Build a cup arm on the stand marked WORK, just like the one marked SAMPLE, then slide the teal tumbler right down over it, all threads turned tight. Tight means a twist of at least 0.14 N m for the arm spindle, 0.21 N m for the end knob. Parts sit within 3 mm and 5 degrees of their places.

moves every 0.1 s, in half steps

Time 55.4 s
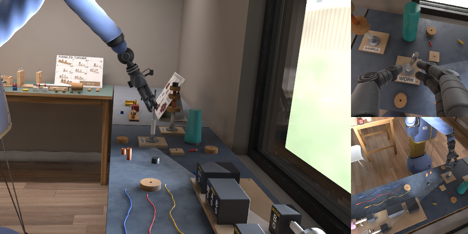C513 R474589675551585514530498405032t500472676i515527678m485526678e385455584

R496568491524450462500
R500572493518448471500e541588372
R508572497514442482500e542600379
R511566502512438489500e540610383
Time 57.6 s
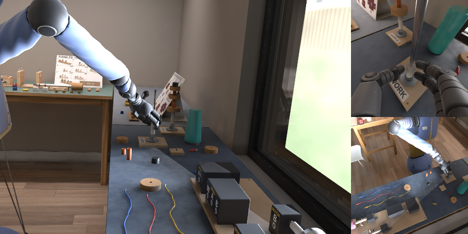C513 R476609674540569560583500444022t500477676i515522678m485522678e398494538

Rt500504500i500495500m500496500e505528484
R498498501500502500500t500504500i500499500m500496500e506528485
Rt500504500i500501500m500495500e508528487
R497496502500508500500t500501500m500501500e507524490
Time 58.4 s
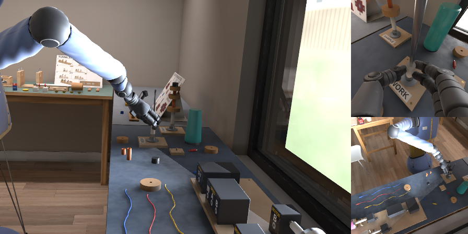C513 R476609674548569554574501433012t500483675i515517678m485517678e401501536

R494496505500536500500t500526486i500478490m500478490e512462559
R494496505497536500500e515466564
R494496505497538500500t500526487e517472570
R495496506500538500500e518472577
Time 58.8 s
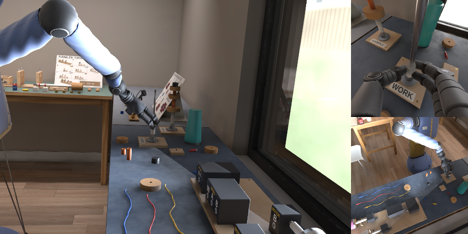C513 R476609675561570538552500415011t500484675i515517678m485517677e404494549

R495498506500538500500
R495498504500538500500
R495498504499538498500
R496498505499540498500
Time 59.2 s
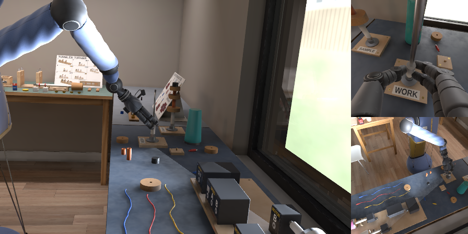C513 R476609676569570521529500404011t500484675i515517678m485517677e407488566

R496498505500540500500
R496498505500540500500e508482604
R495498504499538498500
R497498502499540498500
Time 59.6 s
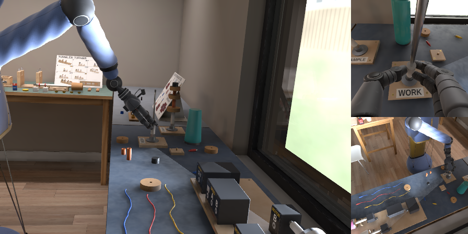C513 R476609676571570503504500400010t500485674i515517678m485517677e408484586

R497498502499540498500
R500496503499534498500t500524488i500476488
R498496501499528498500
Rt500522490i500475488
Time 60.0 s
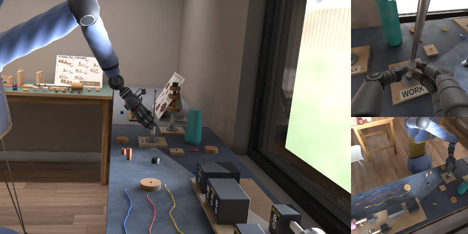C513 R476609677570570487482499402009t500486674i515518679m485516677e409484601

hold
R499496496502506499500
hold
hold
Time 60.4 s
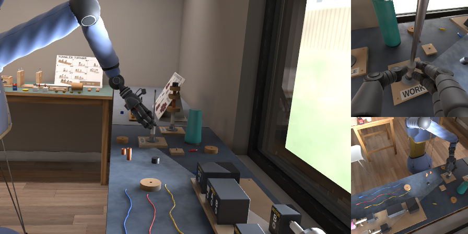C513 R476609677570570485479500402010t500485674i515519679m485516677e409484603

Rt500517493i500480491m500484494
Rt500506498i500493497m500495498
Rt500499500i500501500m500501500
Rt500498500i500502500m500503500
Rt500497500i500503500m500505500
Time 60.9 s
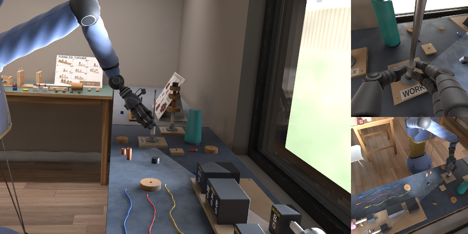C513 R475609676570570485478500402013t500482674i515520679m485516677e409484603

Rt500497499i500504499m500505500
R500498500t500486501i500513499m500513501
Rt500474501i500519499m500520501
Rt500467502i500524500m500526501
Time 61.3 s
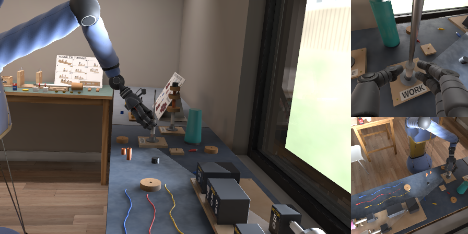C513 R476609676570570484478500402039t500468675i515531678m485529678e409484604

Rt500471501i500526500m500528500
Rt500480501i500522500m500524500
Rt500490500i500514499
hold
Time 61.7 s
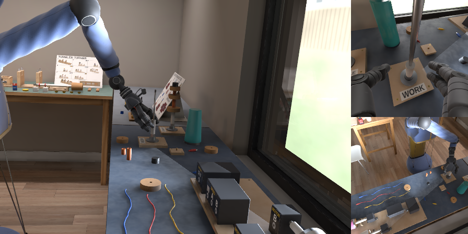C513 R476609676570570484478500402097t500439677i515558679m485558678e409484604

hold
hold
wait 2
R494494502
R490490503
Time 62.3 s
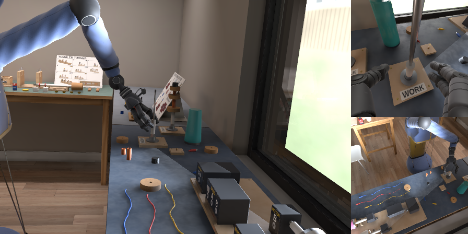C513 R475609676570570484478500402100t500438677i515561678m485561678e409484604

R481480504
R469468506
R450456497e480466493
R437452480e470452483
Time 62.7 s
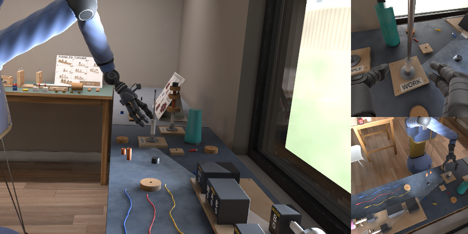C513 R468602676570570484478500402101t500438677i515561678m485561678e406479603

R442470443498500501500e457438472
R457494412498502504500e464454449
R465508396496502505500e481480424
R469512396496502505500e501510402
